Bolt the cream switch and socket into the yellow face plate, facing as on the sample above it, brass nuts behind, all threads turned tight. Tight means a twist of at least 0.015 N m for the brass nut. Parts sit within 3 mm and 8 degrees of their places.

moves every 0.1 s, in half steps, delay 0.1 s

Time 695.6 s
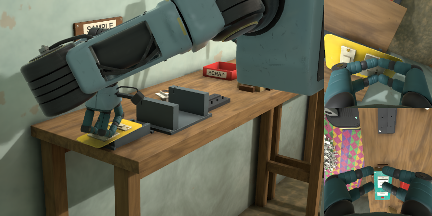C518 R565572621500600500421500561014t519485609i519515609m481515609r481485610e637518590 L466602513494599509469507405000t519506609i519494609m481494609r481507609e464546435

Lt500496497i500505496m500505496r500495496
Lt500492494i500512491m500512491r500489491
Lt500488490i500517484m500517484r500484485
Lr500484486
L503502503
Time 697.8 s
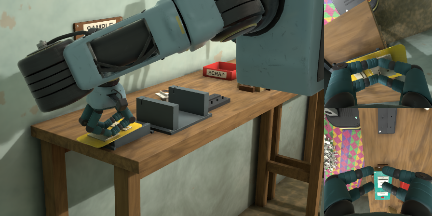C518 R565572621500600500421500561014t519485609i519515609m481515609r481485610e637518590 L468602516499599515413507450000t519506609i519494609m481496608r481506607e463544435

hold
hold
L512502508503544503500
L519502509504588505500
L527502506506626508500
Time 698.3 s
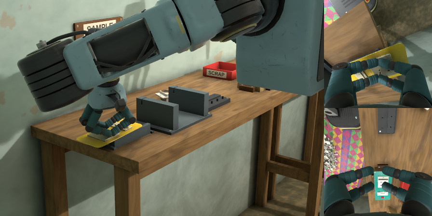C518 R565572621500600500421500561014t519485609i519515609m481515609r481485610e637518590 L470601516502599516403506476000t519506609i519494609m481496608r481506607e463543435

L529502502506644508500
L531502497508654508500e494478476
L530502493508656508500
L527502488508658508500
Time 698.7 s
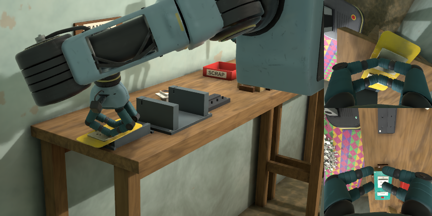C518 R565572621500600500421500561014t519485609i519515609m481515609r481485610e637518590 L473601515509598515411501546000t519506609i519494609m481496608r481506607e462541435

L524502485508656508500
L521504482508652508500
L516504482506646508500
L512504484505636507500
